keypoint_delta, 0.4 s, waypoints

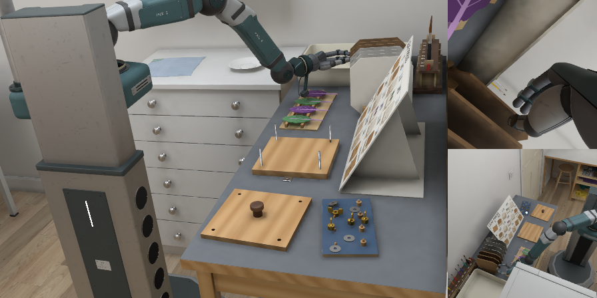R 343 583 1772, 98 -6 -18, 18 0 98, 12, tips 15 33 124, 21 60 125, 4 61 125. Base. Camera 711, -5 44 90, 99 12 0

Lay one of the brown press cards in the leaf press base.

R515500497501500504499500495t500500500i500500499m500500500 B500500500
